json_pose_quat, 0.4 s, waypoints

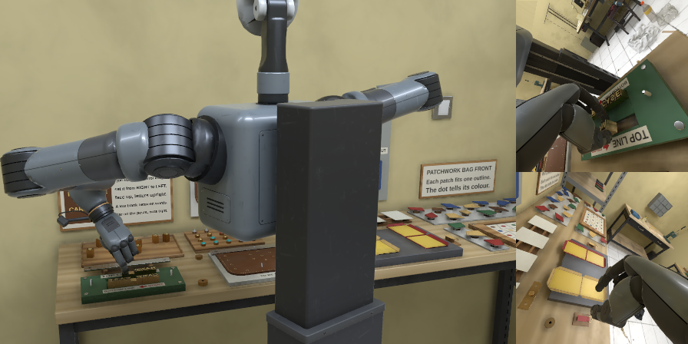R 318 -457 223, 1 0 -100, -65 -76 -1, 12, tips 16 26 123, 25 66 125, 6 44 75, -13 40 67. L 459 145 51, 1 -36 -93, 100 -3 2, 5, tips 16 -31 123, 25 -60 124, 6 -45 64, -13 -42 57. Base. Camera -787 705 578, 77 -61 -21, -62 -78 0
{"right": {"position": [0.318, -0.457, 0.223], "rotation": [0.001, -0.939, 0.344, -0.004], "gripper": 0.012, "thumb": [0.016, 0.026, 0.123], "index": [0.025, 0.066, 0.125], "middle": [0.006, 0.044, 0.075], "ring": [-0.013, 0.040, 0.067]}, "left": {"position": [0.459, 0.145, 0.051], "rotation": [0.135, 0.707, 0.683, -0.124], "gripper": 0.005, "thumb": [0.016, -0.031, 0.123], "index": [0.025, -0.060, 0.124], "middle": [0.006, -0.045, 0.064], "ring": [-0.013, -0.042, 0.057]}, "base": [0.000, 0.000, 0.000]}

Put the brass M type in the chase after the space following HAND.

{"right": {"gripper": 0.013, "index": [0.025, 0.067, 0.125], "middle": [0.006, 0.044, 0.074]}, "left": {"position": [0.457, 0.145, 0.046], "rotation": [0.141, 0.710, 0.679, -0.125], "gripper": 0.000, "thumb": [0.017, -0.039, 0.121], "index": [0.024, -0.053, 0.122], "ring": [-0.013, -0.041, 0.058]}, "base": [0.000, 0.000, 0.001]}
